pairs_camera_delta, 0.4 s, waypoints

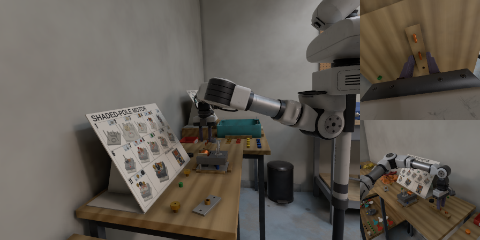R 135 101 1068, 7 99 13, 94 -3 -34, 32. Base. Camera 304, -7 -99 -13

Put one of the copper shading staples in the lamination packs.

position x=+1 y=+12 z=+2 rotation rx=+0.0 ry=+0.0 rz=+0.1 | base forward=+0 left=+0 turn_left=+0.0
